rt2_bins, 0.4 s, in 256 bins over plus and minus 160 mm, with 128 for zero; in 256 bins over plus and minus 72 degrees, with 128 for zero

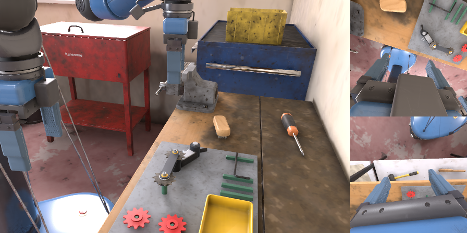R 297 -348 946, 1 0 -100, 0 100 0, 94. L 503 -86 1004, 0 0 -100, 0 -100 0, 94. Base. Camera 562 -722 1202, -8 89 -45, 99 10 2

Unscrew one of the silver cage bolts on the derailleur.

0 128 128 128 128 128 128 0 128 128 128 128 128 128 0 149 114 135
